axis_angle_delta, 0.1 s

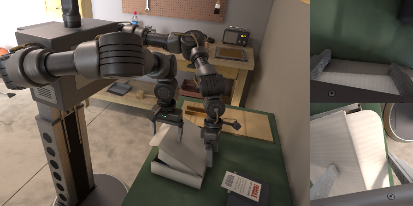R 469 -4 976, 5 5 -100, -100 -6 -5, 96. L 650 52 905, 18 -17 -97, 3 -98 17, 110. Base. Camera 726 -652 1525, -38 78 -50, 89 45 4

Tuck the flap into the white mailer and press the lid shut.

right position: 0.6 0.0 -0.6; rotation: 0.13 -0.98 0.17 2.0; gripper: 9.3
left position: -0.2 0.0 -0.2; rotation: 0.64 0.69 -0.35 0.3
base: 0.0 0.0 0.0
